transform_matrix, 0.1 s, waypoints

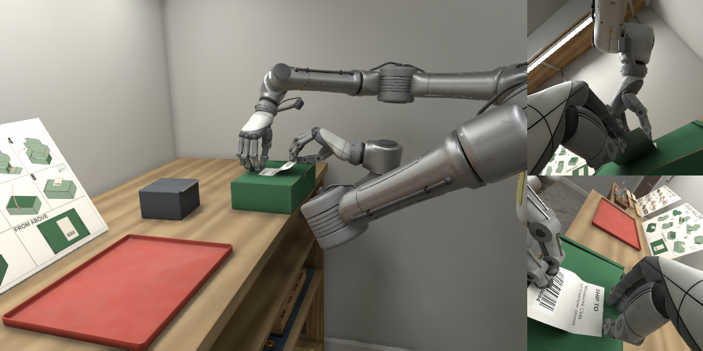R 761 -36 941, 1 2 -100, 2 100 2, 20, tips 16 34 134, 25 71 136, 7 70 135, -11 70 131. L 657 -63 970, 83 23 -50, -45 -23 -86, 0, tips 17 -41 133, 24 -53 134, 7 -55 134, -11 -51 131. Base. Camera 87 921 1226, 55 -79 -26, -83 -56 -4
right matrix: -1.000 0.020 0.005 0.761 0.021 1.000 0.018 -0.036 -0.005 0.018 -1.000 0.941; gripper: 0.020; thumb: 0.016 0.034 0.134; index: 0.025 0.071 0.136; middle: 0.007 0.070 0.135; ring: -0.011 0.070 0.131
left matrix: 0.316 -0.454 0.833 0.657 -0.945 -0.230 0.233 -0.063 0.085 -0.861 -0.502 0.970; gripper: 0.000; thumb: 0.017 -0.041 0.133; index: 0.024 -0.053 0.134; middle: 0.007 -0.055 0.134; ring: -0.011 -0.051 0.131
base: 0.000 0.000 0.000

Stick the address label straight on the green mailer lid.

right matrix: -1.000 0.023 0.001 0.762 0.023 1.000 0.015 -0.039 -0.001 0.015 -1.000 0.931; gripper: 0.037; thumb: 0.013 0.019 0.136; index: 0.025 0.070 0.136; middle: 0.006 0.074 0.137
left matrix: 0.318 -0.457 0.830 0.666 -0.945 -0.222 0.240 -0.061 0.075 -0.861 -0.503 0.990; thumb: 0.018 -0.054 0.129; index: 0.023 -0.044 0.131; middle: 0.006 -0.050 0.134; ring: -0.011 -0.052 0.131
